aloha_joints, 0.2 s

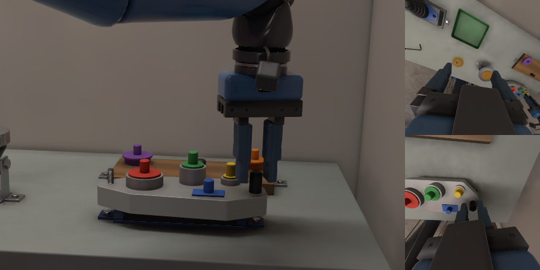R joints 59 1 90 0 -90 -59, 265 -524 74, 0 0 -100, 0 -100 0, 25. L joints -32 32 80 0 -113 32, 531 -68 273, 0 0 -100, 0 -100 0, 94. Torso joints 831. Camera -465 -317 293, 96 -18 -23, -18 -98 3
[-0.562, 0.564, 1.401, 0.000, -1.965, 0.562, 1.00, 1.032, 0.012, 1.563, 0.002, -1.573, -1.031, 0.27, 0.831]

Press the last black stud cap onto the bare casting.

[-0.561, 0.564, 1.402, 0.000, -1.965, 0.561, 1.00, 1.027, 0.010, 1.606, 0.002, -1.615, -1.031, 0.27, 0.831]
